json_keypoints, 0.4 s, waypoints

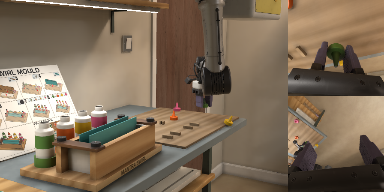R 250 -500 536, 0 0 -100, -49 -87 0, 94. L 189 -30 81, 0 -1 -100, -41 -91 1, 35. Base. Camera -618 1446 388, 60 -78 -16, -79 -61 0
{"right": {"points": [249.7, -500.2, 656.0, 277.6, -450.6, 536.0, 221.8, -550.0, 536.0]}, "left": {"points": [188.8, -29.1, 200.6, 177.3, -55.0, 80.8, 200.1, -4.7, 80.4]}, "base": [0.0, 0.0, 0.000]}

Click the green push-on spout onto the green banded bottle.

{"right": {"points": [249.9, -500.2, 656.0, 277.7, -450.7, 535.9, 221.9, -550.1, 536.2]}, "left": {"points": [196.4, 115.4, 221.8, 194.6, 93.0, 101.6, 198.4, 139.7, 102.0]}}
